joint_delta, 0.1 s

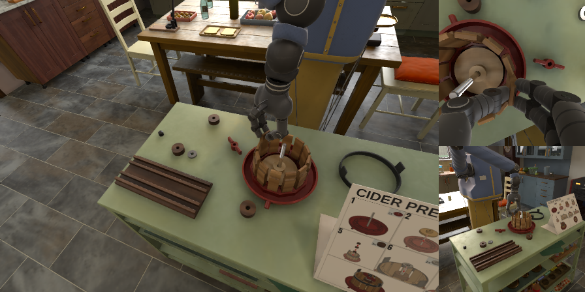R joints 120 17 -123 110 -64 20 -67, 687 -41 154, -4 -8 -100, -42 -91 9, 3, tips 0 -13 176, 15 13 178, -15 11 178. Torso joints 669. Camera 1145 64 652, -55 -34 -77, -43 90 -9

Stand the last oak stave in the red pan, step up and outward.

R496500499499501497499497t500516493i500489496m500487495
